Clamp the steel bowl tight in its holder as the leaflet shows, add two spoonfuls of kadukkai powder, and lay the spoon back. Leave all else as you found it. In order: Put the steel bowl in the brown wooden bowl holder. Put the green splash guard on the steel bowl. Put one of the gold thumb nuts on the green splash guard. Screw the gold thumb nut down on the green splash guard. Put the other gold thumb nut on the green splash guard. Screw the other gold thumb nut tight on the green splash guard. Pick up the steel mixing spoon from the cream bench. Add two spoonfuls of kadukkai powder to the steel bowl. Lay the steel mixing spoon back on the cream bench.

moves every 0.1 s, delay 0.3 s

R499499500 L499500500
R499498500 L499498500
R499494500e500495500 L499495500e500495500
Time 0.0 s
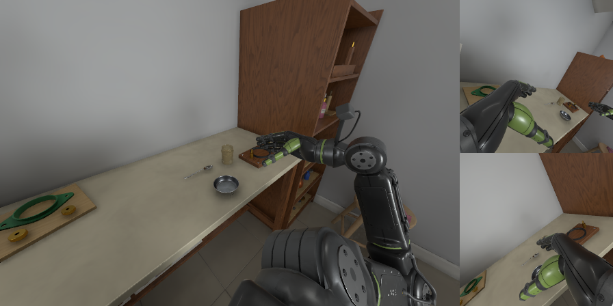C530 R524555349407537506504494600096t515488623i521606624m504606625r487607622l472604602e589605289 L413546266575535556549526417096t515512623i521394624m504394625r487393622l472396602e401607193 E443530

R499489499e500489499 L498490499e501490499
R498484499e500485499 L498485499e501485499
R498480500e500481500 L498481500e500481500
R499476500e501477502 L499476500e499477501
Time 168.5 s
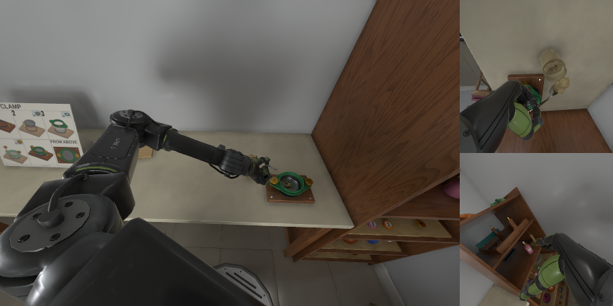C547 R622548215498537593600494504096t515488623i521606624m504606625r487607622l472604602e567599145 L539621346582513555500403523000t519461605i519449607m506455563r490457556l478458550e431569336 E529547

L520498488501500500500
L526498484
L527499484e531507504
L528500484500501499500e531506503
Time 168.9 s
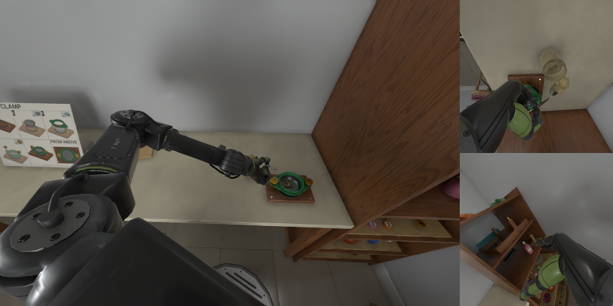C547 R622548215498537593600494504096t515488623i521606624m504606625r487607622l472604602e568599145 L542621345582513555500403523000t519461605i519449607m506455563r490457556l478458550e436571337 E529547

L527500484e531507501
L526501484499500499500e530509499
L527502484498500498500e529509498
L527503484498500498500e529509497
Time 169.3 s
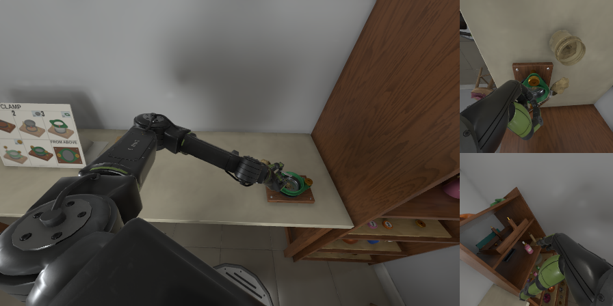C547 R622549215498537593600494504096t515488623i521606624m504606625r487607622l472604602e567599145 L553621338583512555500403523000t519461605i519449607m506455563r490457556l478458550e449574338 E529547

L527502485498500498500
L526501485498500498500
L526502485498500498500
L524502486497500498500e525506493
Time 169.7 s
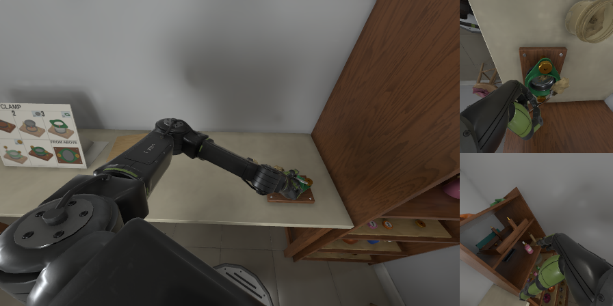C547 R622549215499537593600494504096t515488623i521606624m504606625r487607622l472604602e567599145 L564622332583512555498403525000t519461605i519449607m506455563r490457556l478458550e458577337 E529547

L522500487495500496500e519504494
L513498493492500494500
L503497499491501492500
L496497503490501492500
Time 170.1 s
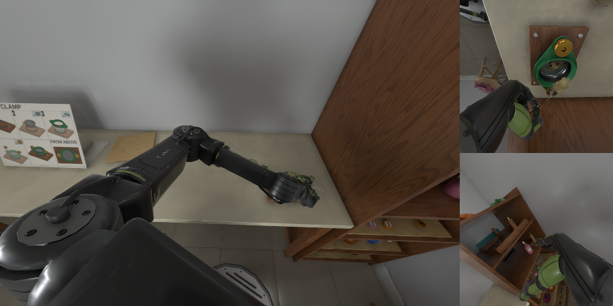C547 R622548215498537593600494504096t515488623i521606624m504606625r487607622l472604602e567599145 L575623325583512555495404528000t519461605i519449607m506455563r490457556l478458550e470581334 E529547

L496496503490500492500
L496496503490500491500
L496496504490500491500
L496498504490501492500
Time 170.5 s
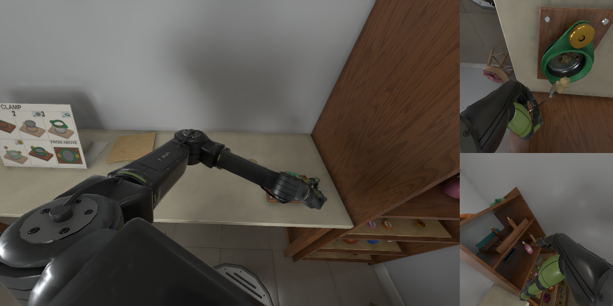C547 R622549215498537593600494504096t515488623i521606624m504606625r487607622l472604602e567599145 L579623324584510553484411542000t519461605i519449607m506455563r490457556l478458550e466585333 E529547

L496497505490501492500
L495498505490500491500
L494497505490500491500
L493497506490500492500e484510496
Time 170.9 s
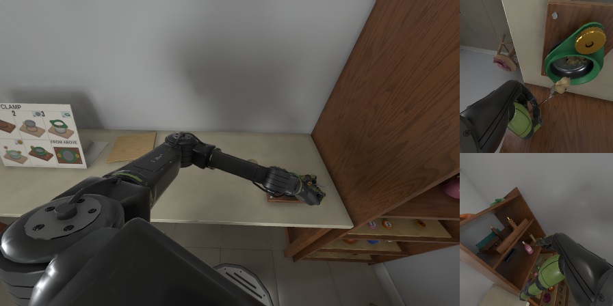C547 R622549215498537593600494504096t515488623i521606624m504606625r487607622l472604602e567599145 L577621325586508551474421555000t519461605i519449607m506455563r490457556l478458550e459588333 E529547

L494495507490500492500e485511494
L494496507490500491500e486510494
L494495507490500491500e487504497
L493496507490500492500
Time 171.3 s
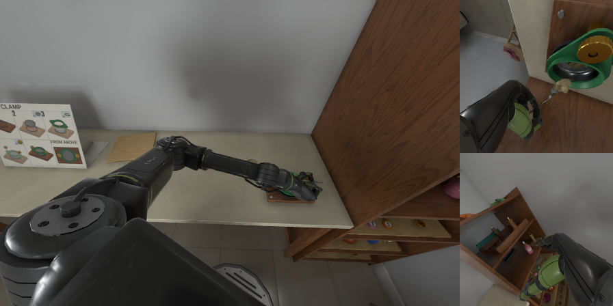C547 R622548215498537593600494504096t515488623i521606624m504606625r487607622l472604602e567599145 L575620328586505551465434566000t519461605i519449607m506455563r490457556l478458550e452592331 E529547

L494495507490501491500
L494497507490501491500
L493497508491500492500
L493498507491500493500
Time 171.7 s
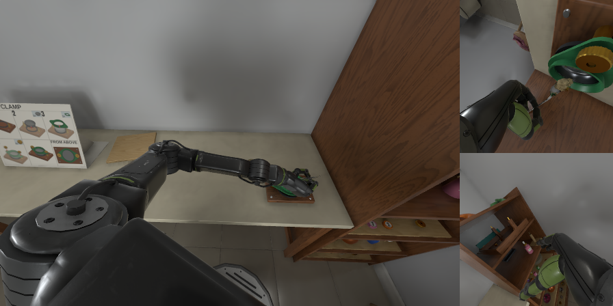C547 R622549215498537593600494504096t515488623i521606624m504606625r487607622l472604602e567599145 L573618330587502550457450575000t519461605i519449607m506455563r490457556l478458550e447592331 E529547

L494498506492500494500
L496498504496500496500
hold
hold
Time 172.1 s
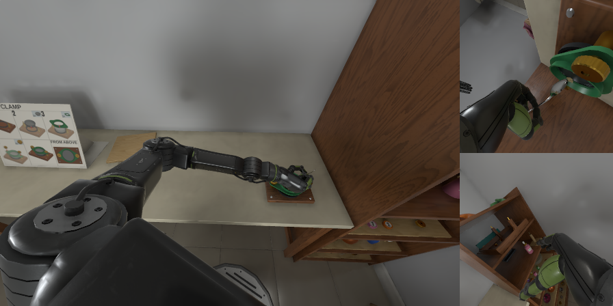C547 R622549215498537593600494504096t515488623i521606624m504606625r487607622l472604602e567599145 L571617333587499550453466581000t519461605i519449607m506455563r490457556l478458550e445589332 E529547

hold
hold
L493489502
L485478505
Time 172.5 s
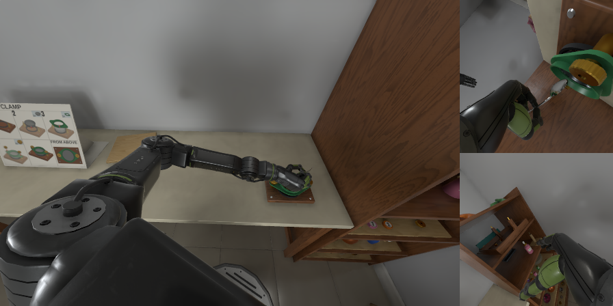C547 R622549215498537593600494504096t515488623i521606624m504606625r487607622l472604602e567599145 L570617334587498550452469582000t519461605i519449607m506455563r490457556l478458550e444589332 E529547

L476471509
L468472511
L459480515
L452491517e463460499
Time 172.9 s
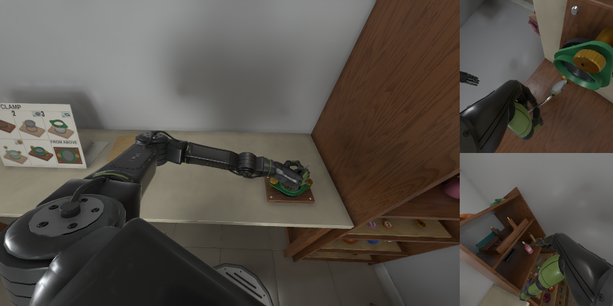C547 R622549215498537593600494504096t515488623i521606624m504606625r487607622l472604602e567599145 L565610336587498550452468582000t519461605i519449607m506455563r490457556l478458550e438582334 E529547

L448497519
L448499519
L448499519499500500500
L448500518498499500500
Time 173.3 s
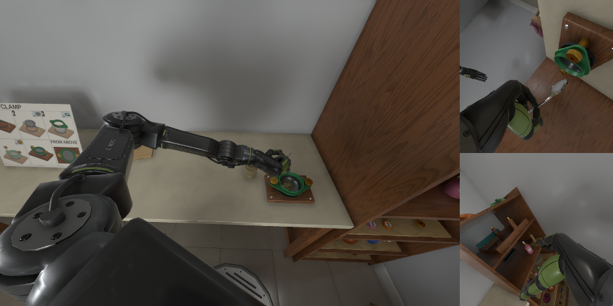C547 R622549215498537593600494504096t515488623i521606624m504606625r487607622l472604602e567599145 L546605343587498550452468582000t519461605i519449607m506455563r490457556l478458550e423566334 E529547

L449502518495496499500
L453504517492492499500
L464505512490489499500
L477504507488488499500
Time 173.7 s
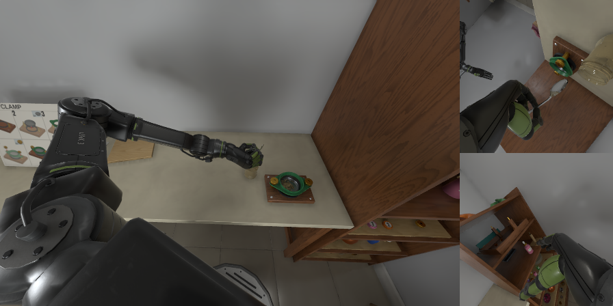C547 R622549215498537593600494504096t515488623i521606624m504606625r487607622l472604602e567599145 L524605351585499552449472582000t519461605i519449607m506455563r490457556l478458550e409556327 E529547

L485505505487487499500
L489505504486486499500
L490505503486486499500
L489505503487487499500
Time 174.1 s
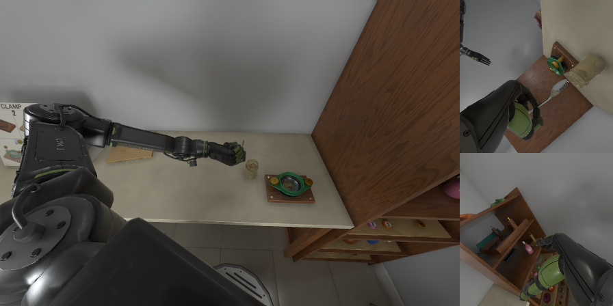C547 R622549215499537593600494504096t515488623i521606624m504606625r487607622l472604602e568599145 L512607355575508566435487575000t519461605i519449607m506455563r490457556l478458550e401557320 E529547

L489504504487487499500
L489504504487487499500
L489505504487487499500
L490504504487486499500
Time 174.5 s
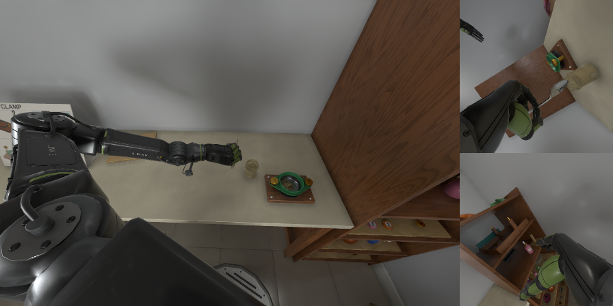C547 R622549215498537593600494504096t515488623i521606624m504606625r487607622l472604602e567599145 L506610357561522576421502562000t519461605i519449607m506455563r490457556l478458550e397559316 E529547

L490504505486486499500t500490494
L489504505486487499500
L489504505487486499500
L489505505487486499500
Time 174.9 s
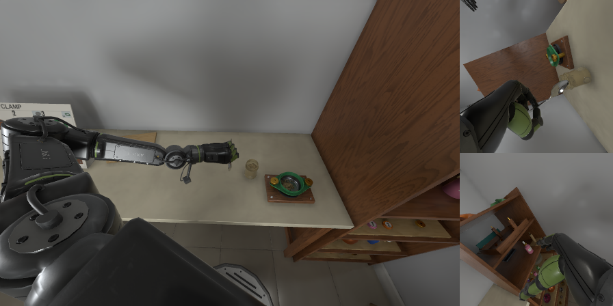C547 R622549215498537593600494504096t515488623i521606624m504606625r487607622l472604602e567599145 L501613359545537581411513544000t518461605i519449607m506455563r490457556l478458550e394559314 E529547

L489505505486486498500
L489504505486487498500
L489504506486487499500
L490505506486486499500
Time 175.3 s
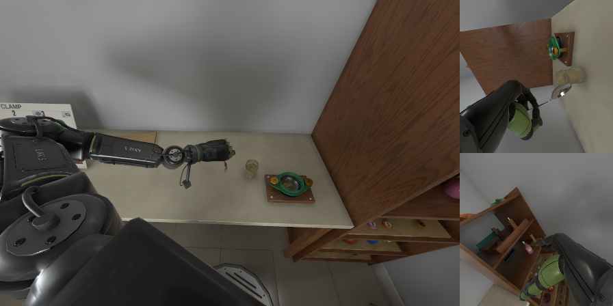C547 R622549215499537593600494504096t515488623i521606624m504606625r487607622l472604602e567599145 L496615361530553580405522521000t517460605i519449607m506455563r490457556l478458550e393558312 E529547

L490504506487486499500
L490504506487487499500
L489505506486487499500
L489505506486486499500
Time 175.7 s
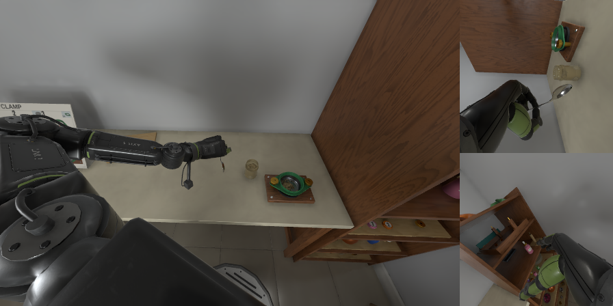C547 R622549215499537593600494504096t515488623i521606624m504606625r487607622l472604602e567599145 L491618363516568572403525498000t517460605i519449607m506455563r490457556l478458550e393557312 E529547

L489505506487486499500
L491506506487487499500
L493507506487488499500
L495509505488488499500
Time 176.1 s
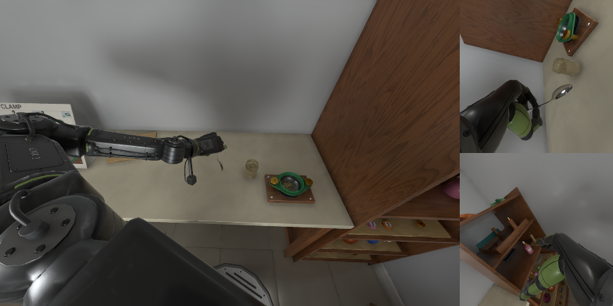C547 R622549215499537593600494504096t515488623i521606624m504606625r487607622l472604602e567599145 L485621365504581559407524473000t517460605i519449607m506455563r490457556l478458550e393556313 E529547

L496512504489488499500
L498513503489489499500
L499514502490490499500e510498511
L500515502491491499500
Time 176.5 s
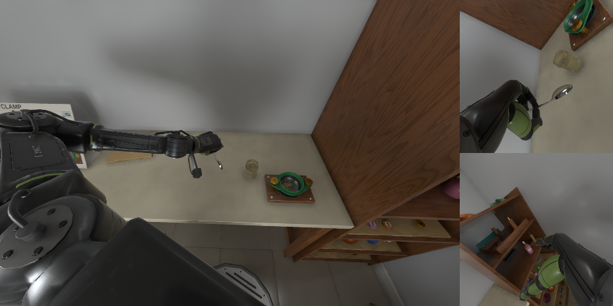C547 R622549215499537593600494504096t515488623i521606624m504606625r487607622l472604602e567599145 L482625366496590543414518453000t517460605i519449607m506455563r490457556l478458550e396556315 E529547

L501515502491491499500
L501516501490491500500
L500515502490490500500
L500515502491490499500t503490494
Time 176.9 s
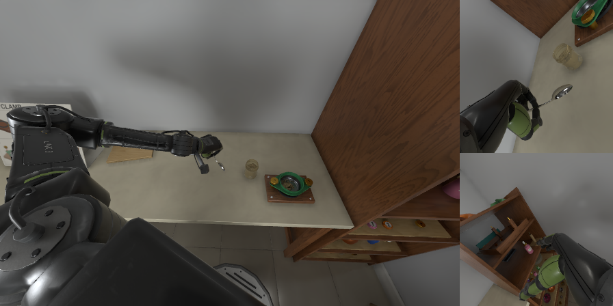C547 R622549215499537593600494504096t515488623i521606624m504606625r487607622l472604602e567599145 L482632366492596529421512439000t517460605i519449607m506455563r490457556l478458550e400556319 E529547

L501516502491491499500
L500516502490491499500
L500515502490491499500
L500515502491491499500
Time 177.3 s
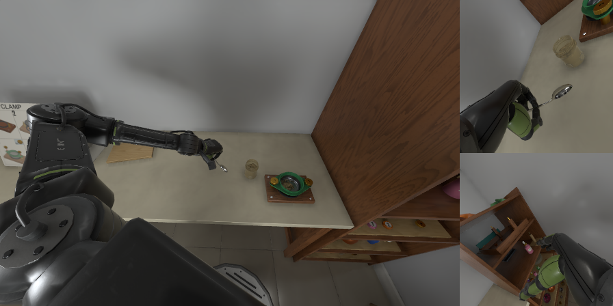C547 R622549215499537593600494504096t515488623i521606624m504606625r487607622l472604602e567599145 L482639366490599513431503428000t518461605i519449607m506455563r490457556l478458550e404557323 E529547

L500515502491490499500e513502509
L500516502491490499500e513500509
L500517502492492500500e511504507
L500518501494494500500e510505506
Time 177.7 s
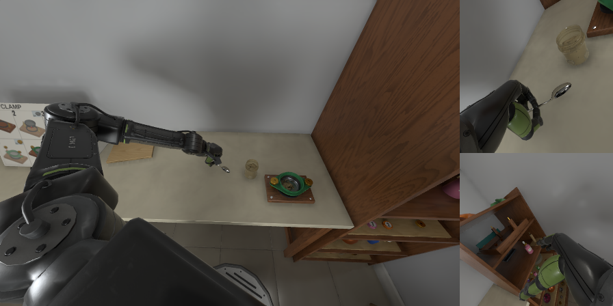C547 R622549215499537593600494504096t515488623i521606624m504606625r487607622l472604602e567599145 L482646366490600499440494420000t518461605i519449607m506455563r490457556l478458550e408558326 E529547

L500517500
L500513500
L499507499500500500500
L500501500
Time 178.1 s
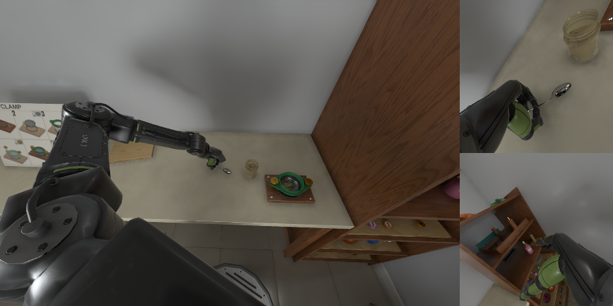C547 R622549215498537593600494504096t515488623i521606624m504606625r487607622l472604602e567599145 L482654366492599488449485415000t518461605i519449607m506455563r490457556l478458550e414560329 E529547

hold
hold
hold
hold
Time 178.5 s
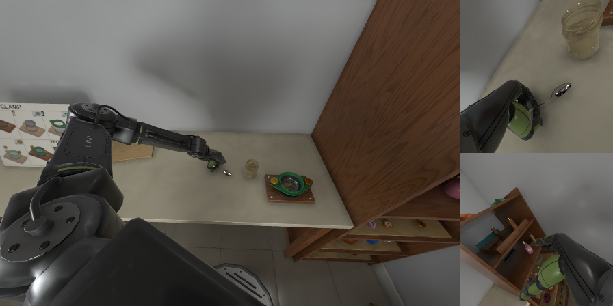C547 R622549215498537593600494504096t515488623i521606624m504606625r487607622l472604602e567599145 L482656366492599488449485415000t518461605i519449607m506455563r490457556l478458550e414561330 E529547

Lt501495497i501504498
Lt501500500i500501500
Lt500502500i500498500
Lt500504500i499496500
Lt500508501i499490500m500501503r500501502l500501501
Lt500509502i499490500m500501506r500502506l501502505
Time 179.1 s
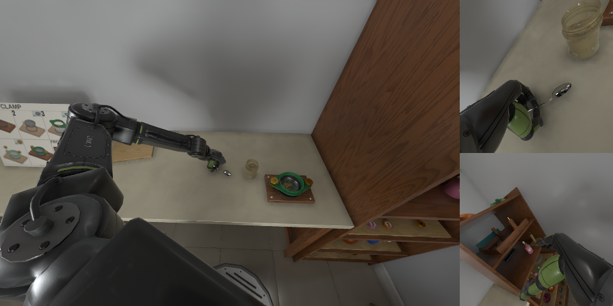C547 R622549215498537593600494504096t515488623i521606624m504606625r487607622l472604602e567599145 L482656366492599488449485415000t518462606i519447607m506455563r490457556l478458550e414561330 E529547

Lt499504500i499494500r500502506l500501504
Lt499500500m500500506r500503504l501502504
Li500500501m500500505r500500504l500501504
Lt500499500m500500502l501500504
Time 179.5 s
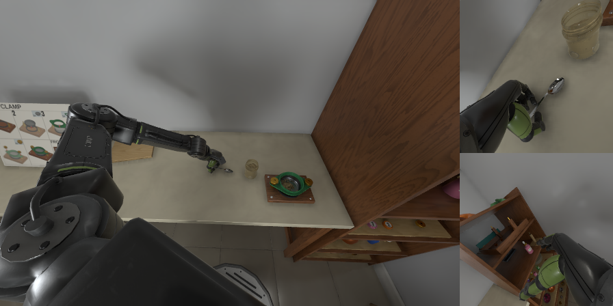C547 R622549215498537593600494504096t515488623i521606624m504606625r487607622l472604602e567599145 L482656366492599488449485415009t518470607i518438607m506456567r490459560l479460554e414561330 E529547

Lm500500502r500499503
Lm500500502
Ll500500501
hold
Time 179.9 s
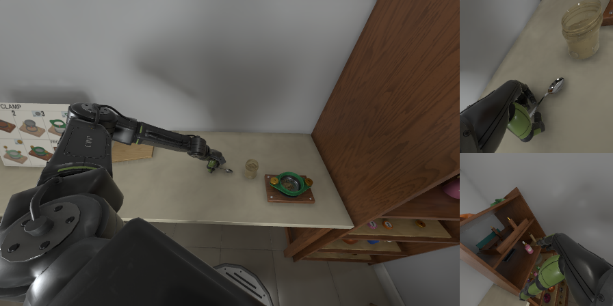C547 R622549215498537593600494504096t515488623i521606624m504606625r487607622l472604602e567599145 L482656366492599488449485415008t517469607i518437608m506456572r490460565l479461559e414561330 E529547

hold
L500490500t499511501i498488500
L499480499t498517506i497478510
L497473495501500499500t498520514i497477516
L494469489503500498500t499517514i499486512
L489466480507500496500
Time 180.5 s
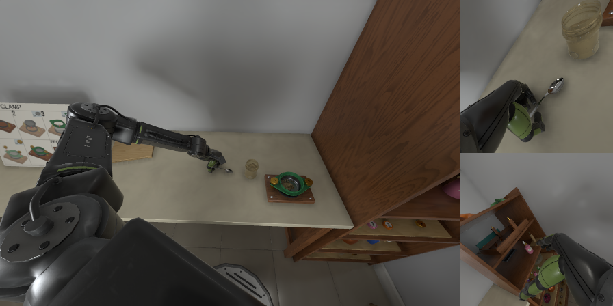C547 R622549215498537593600494504096t515488623i521606624m504606625r487607622l472604602e567599145 L482653366492599488449485415017t517475608i517430609m506456574r490460566l479461560e412559329 E529547

L485465472510500494500
L483465469510500494500
L483465469510500494500
L483466470510500494500
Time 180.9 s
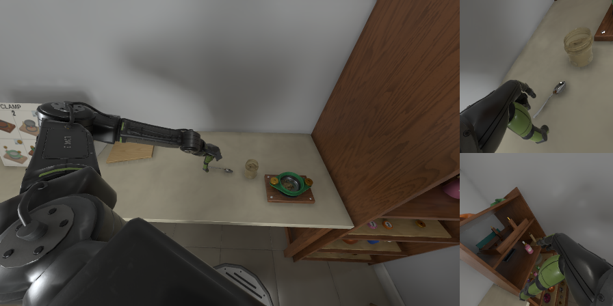C547 R622549215498537593600494504096t515488623i521606624m504606625r487607622l472604602e567599145 L478640360496600495449494414047t515495623i515411624m506456574r490460566l479461560e399556319 E529547

L485468472509500495500
L488475477507500496500
L492482484505501497500e485503467
L496491492
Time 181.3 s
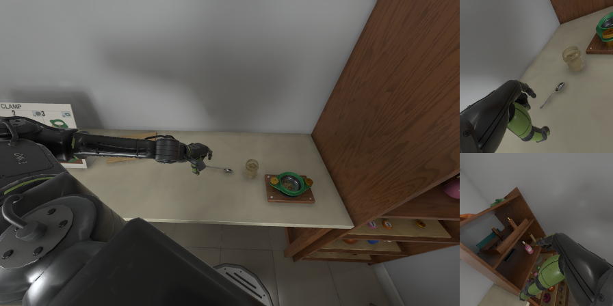C547 R622549215498537593600494504096t515488623i521606624m504606625r487607622l472604602e568599145 L472625348505599511450512415047t515495623i515411624m506456574r490460566l479461560e385556300 E529547

L499498499501500500500
hold
hold
hold
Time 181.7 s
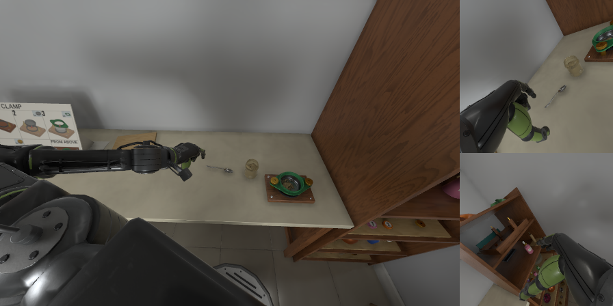C547 R622548215499537593600494504096t515488623i521606624m504606625r487607622l472604602e568599146 L469618343509598517449520416047t515495623i515411624m506456574r490460566l479461560e381556292 E529547

hold
hold
hold
hold
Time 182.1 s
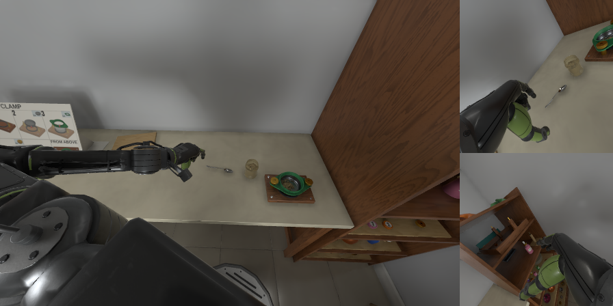C547 R622548215498537593600494504096t515488623i521606624m504606625r487607622l472604602e568599145 L468618343509598518450520416047t515495623i515411624m506456574r490460566l479461560e381556292 E529547

hold
hold
hold
hold
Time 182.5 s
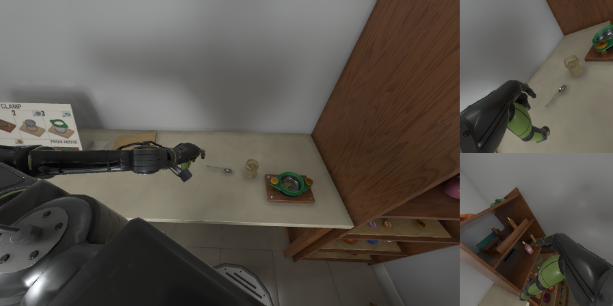C547 R622548215499537593600494504096t515488623i521606624m504606625r487607622l472604602e568599145 L468618343509598518450520416047t515495623i515411624m506456574r490460566l479461560e381556292 E529547

hold
hold
hold
